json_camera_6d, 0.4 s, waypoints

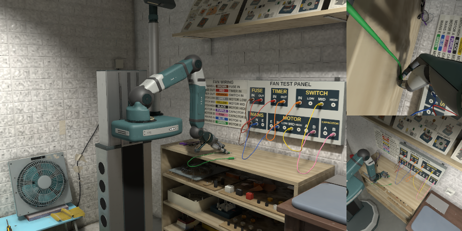R 299 206 1761, 81 59 -4, 15 -14 98, 0, tips 14 36 124, 16 58 125, 7 44 69. Base. Camera 457, -1 -99 -14
{"arm": {"position": [0.299, 0.206, 1.761], "rotation": [-0.573, 0.795, 0.200, 0.147, -0.140, 0.979], "gripper": 0.000, "thumb": [0.014, 0.036, 0.124], "index": [0.016, 0.058, 0.125], "middle": [0.007, 0.044, 0.069]}, "base": [0.000, 0.000, 0.000]}

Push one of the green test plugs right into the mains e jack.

{"arm": {"position": [0.299, 0.207, 1.761], "rotation": [-0.574, 0.794, 0.198, 0.147, -0.138, 0.979], "gripper": 0.000, "thumb": [0.016, 0.044, 0.122], "index": [0.017, 0.050, 0.122], "middle": [0.007, 0.044, 0.065]}, "base": [0.000, 0.000, 0.001]}
